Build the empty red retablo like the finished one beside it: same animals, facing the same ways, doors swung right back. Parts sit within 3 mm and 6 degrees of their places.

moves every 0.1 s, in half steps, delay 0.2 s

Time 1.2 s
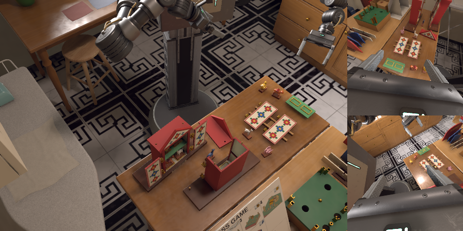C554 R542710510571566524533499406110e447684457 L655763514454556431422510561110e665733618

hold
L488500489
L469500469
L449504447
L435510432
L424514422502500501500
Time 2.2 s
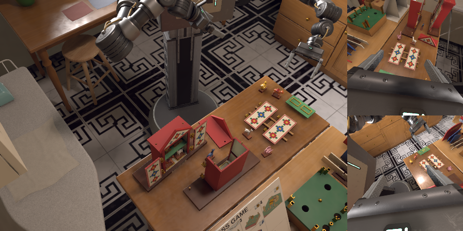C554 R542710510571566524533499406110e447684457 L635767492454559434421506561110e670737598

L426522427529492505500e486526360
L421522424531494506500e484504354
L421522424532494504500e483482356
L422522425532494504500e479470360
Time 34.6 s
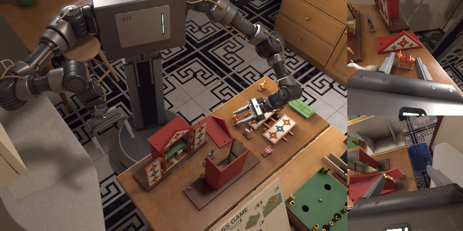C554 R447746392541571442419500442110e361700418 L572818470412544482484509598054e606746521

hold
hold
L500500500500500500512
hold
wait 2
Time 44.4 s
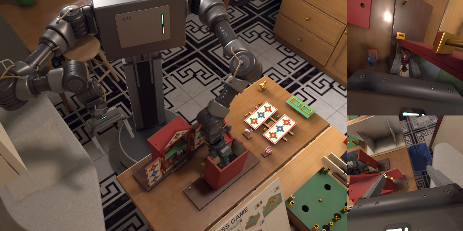C554 R447746392541571442419500442110e361700418 L553814409534592482554465424020e563710452

L504504497507500513500
L505506498506498515500
L504506500503498515500
L506506501498500515500
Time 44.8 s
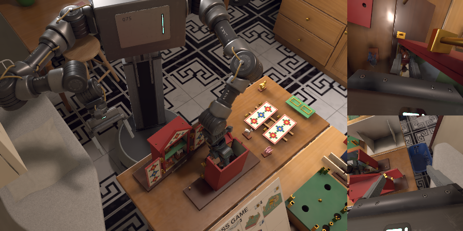C554 R447746392541571442419500442110e361700418 L554815408527595487558473423020e566710453

L505504503496500511500
hold
hold
L500500500500500500500
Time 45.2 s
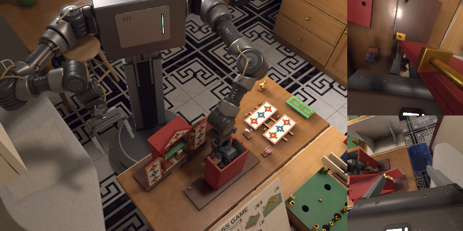C554 R447746392541571442419500442110e361700418 L555816409520597485560477423020e571710455

hold
L500500500500500500510
hold
hold
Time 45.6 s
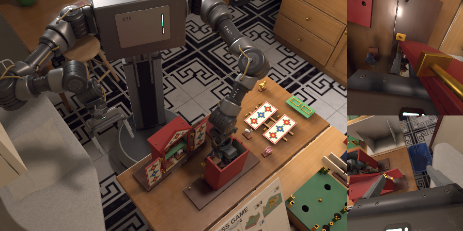C554 R447746392541571442419500442110e361700418 L555816409519597485560477423020e571710456

hold
hold
hold
L496484503
L494466506
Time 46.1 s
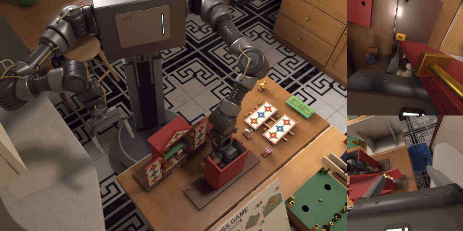C554 R447746392541571442419500442110e361700418 L555816409519597485560477423030e571710455

L492456507
L491458509
L486460513
L480460519
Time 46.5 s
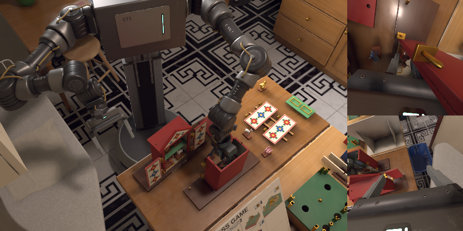C554 R447746392541571442419500442110e361700418 L553809410519597485560476423030e573705456

L471460532
L462460543500496500500
L468456546501482507500
L479454546503464515500
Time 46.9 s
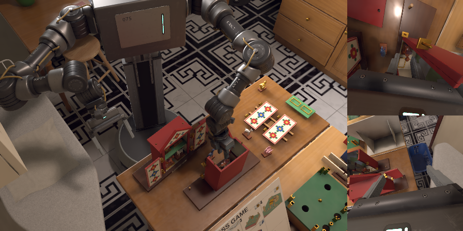C554 R448746392541571442419500442110e361700418 L549801415519597485560476423030e575700456

L504454550504442523500e550472534
L525460557506426526500
L547470560506418531500
L558484560507416533511
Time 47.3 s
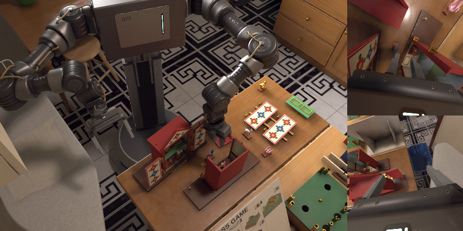C554 R447746392541571442419500442110e361700418 L546792425512599491582485445030e584695462

L565496556507416533500
L567502553505414532512
L567510548506416531500e578524611
L568514547504420530500e568520613
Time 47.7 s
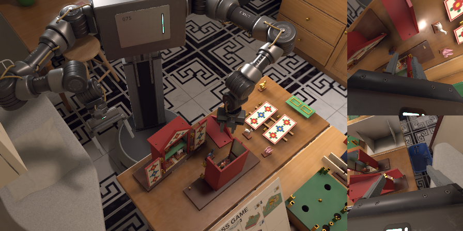C554 R448746392541571442419500442110e361700418 L560789437490599496599510508042e603698482

L575522546504432525500
L581530547503450520500
L583544548501472510500
L580556546
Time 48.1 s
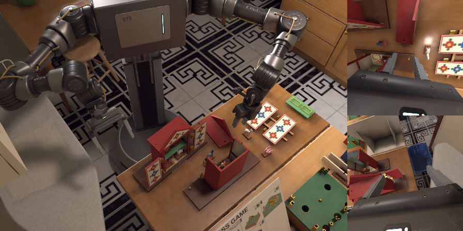C554 R447746392541571442419500442110e361700418 L572793446476597492583525550042e615703504

L560562533
L536556518
L517536507
L505514503
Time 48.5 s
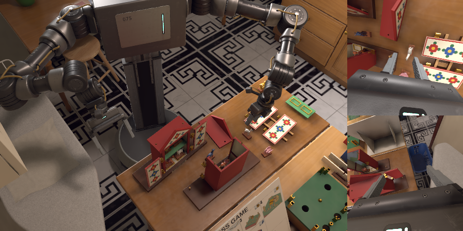C554 R448746392541571442419500442110e361700418 L587804454474596490578527557042e618708513

hold
hold
hold
L493522496
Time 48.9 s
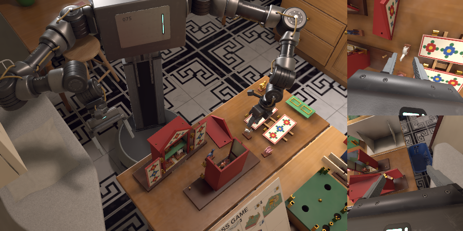C554 R447746392541571442419500442110e361700418 L588807454475596490578527557042e618709513

L488544493500498500500e491518479
L483556493e488524475
L485552494
L489540496
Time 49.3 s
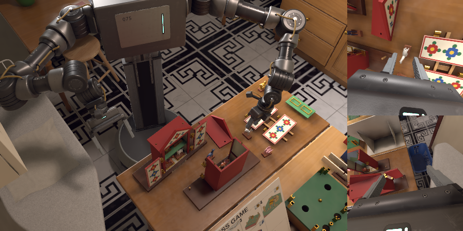C554 R448746392541571442419500442110e361700418 L586812454475596490578526557042e616712510

L492524498
L498510499
hold
hold
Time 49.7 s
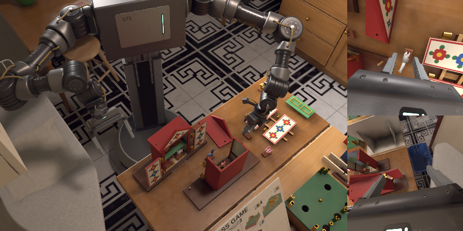C554 R447746392541571442419500442110e361700418 L584820453475596490577526557042e615715507

L500500500500498500467
hold
hold
hold
hold
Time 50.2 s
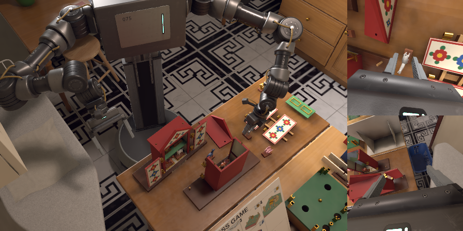C554 R447746392541571442419500442110e361700418 L584820453475596490577526558023e615716508

hold
hold
hold
L496476503500506500500
L494456503500514500500
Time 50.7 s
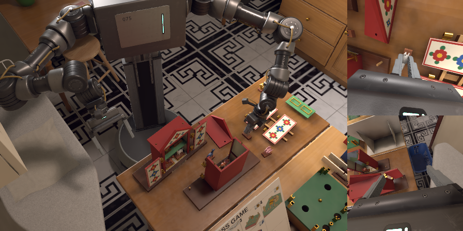C554 R447746392541571442419500442110e361700418 L584820453475596490577526558015e615715508

L486452508500532500500
L476462514500552500500
L465464513502572501500e490472460
L460464506502584501500e482468442
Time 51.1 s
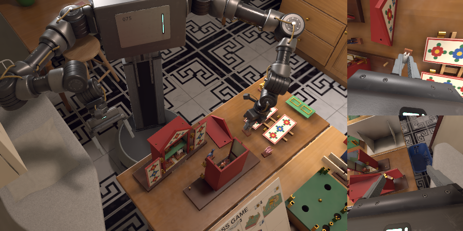C554 R447746392541571442419500442110e361700418 L581811455473596496590527535015e615711507

L456462496500590500500e474468431
L456462492500592500500e467470423
L457464487500592500500e460470419
L460466485500592500500e455468416
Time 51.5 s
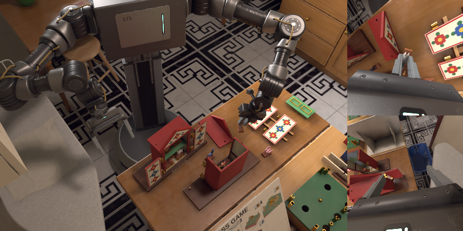C554 R448746392541571442419500442110e361700418 L573804454475596511595527482015e611704495

L461468480500592500500e447464418
L461470479501592498500
L462470474501592498500
L462470470500592500500
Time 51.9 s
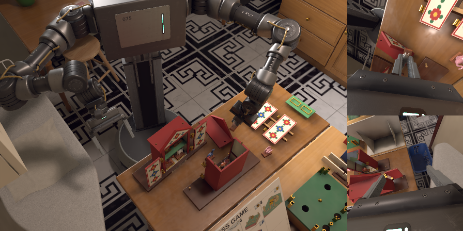C554 R448746392541571442419500442110e361700418 L565798451487596524565527429015e600698478

L465472469500592500500
L466472467500592500500e426462439
L465472465500592500500e423460444
L464474462500592500500e429464451
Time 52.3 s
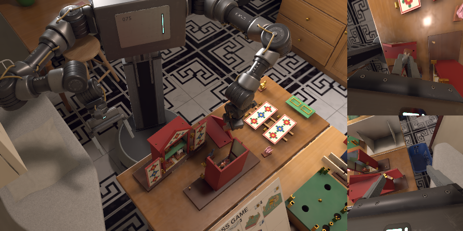C554 R447746392541571442419500442110e361700418 L558792444504596527508527404015e587691465

L465476460500592500500e429464459
L467476457500590500500
L469478458500590500500
L466476454500592500500
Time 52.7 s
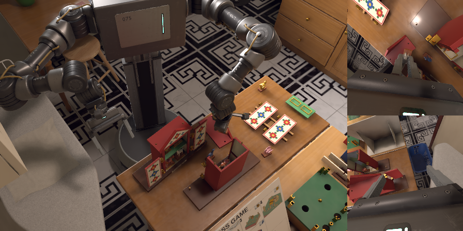C554 R447746392541571442419500442110e361700418 L551787436520596519449527419015e572683456

L467480452498592499500
L465482451500592500500
L467482448500592500500
L466486445500590500500e484488496
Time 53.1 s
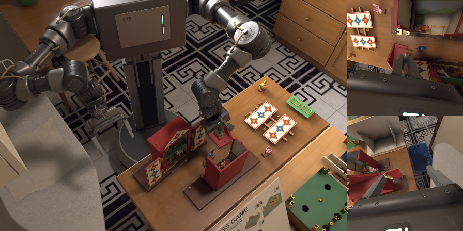C554 R447746392541571442419500442110e361700418 L543782425528596501407527474015e562678453

L470488442499592502500e498500499
L472492443499592502500e512510502
L479498443500590500500e520514504
L484504441500588500500e528524507
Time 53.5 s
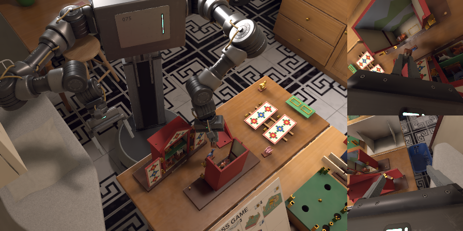C554 R447746392541571442419500442110e361700418 L538780415524596486408527528015e561677452

L497516448500580500500e534526509
L503526458497568501500
L508546473496542500500
L509564484493518501500e521568500
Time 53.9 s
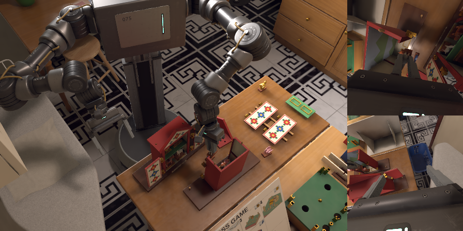C554 R447746392541571442419500442110e361700418 L536783404513596475437527572015e566681453

L507574492493504501500e518576501
L507576492493500501500
L508576490493500501500
L507574492493500501500
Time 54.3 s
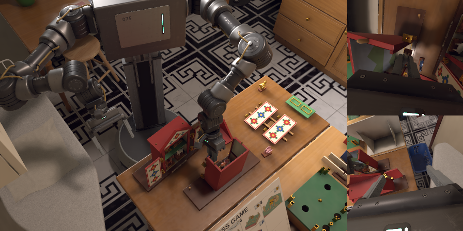C554 R447746392541571442419500442110e361700418 L538797401511595470442530576015e569695453

L506560489488500500500
L505544487487500499500e511544509
L506524489488500500500e517534511
L504514493493500501500e517524511
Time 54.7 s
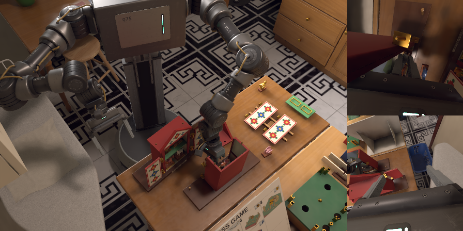C554 R447746392541571442419500442110e361700418 L539810399511593464443536574015e569705454

L503506495495500502500e510516508
L502506496496500500500
hold
hold
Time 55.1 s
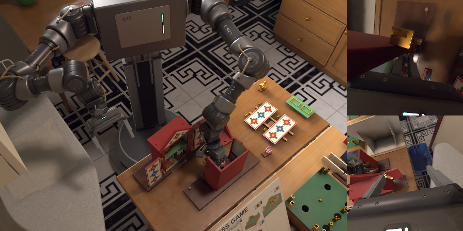C554 R448746392541571442419500442110e361700418 L540812398510591460442538572015e571709455

hold
L500500500
L500504500
L500508500
L500508500
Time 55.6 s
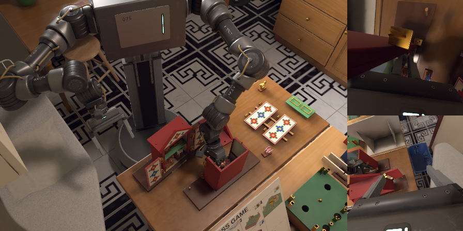C554 R447746392541571442419500442110e361700418 L540813398510591459442539572015e571710455

L502506501
L501502503
L502500505
L502500505
